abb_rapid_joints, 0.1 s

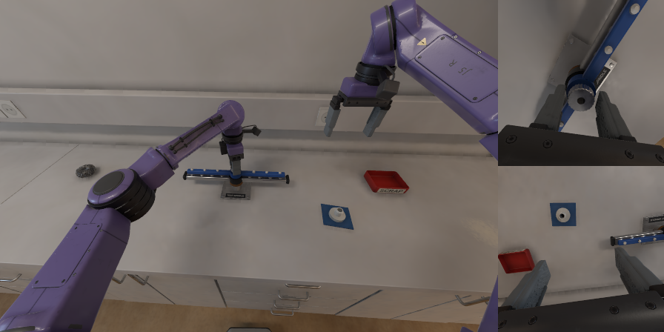R joints 125 39 82 71 52 147 155, 537 -253 333, 0 0 -100, 0 100 0, 94. L joints 92 9 100 52 -52 -123 -168, 623 59 122, 0 0 -100, -96 -28 0, 45. Torso joints 751. Base. Camera 134 1 573, 74 1 -67, 1 -100 0
T_ROB_R: MoveAbsJ [125.3,38.8,82.4,71.2,52.3,147.5,155.3], vmax, fine, tool0;
T_ROB_R: g_MoveTo 94.0;
T_ROB_L: MoveAbsJ [92.0,8.8,99.7,51.7,-52.0,-123.0,-168.1], vmax, fine, tool0;
T_ROB_L: g_MoveTo 45.3;
Set_torso [750.5];
Set_base [0.0,0.0,0.0];

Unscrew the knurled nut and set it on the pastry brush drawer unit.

T_ROB_R: MoveAbsJ [125.3,38.7,82.3,71.1,52.2,147.5,155.2], vmax, fine, tool0;
T_ROB_L: MoveAbsJ [86.7,7.4,110.6,51.9,-57.8,-130.6,-173.4], vmax, fine, tool0;
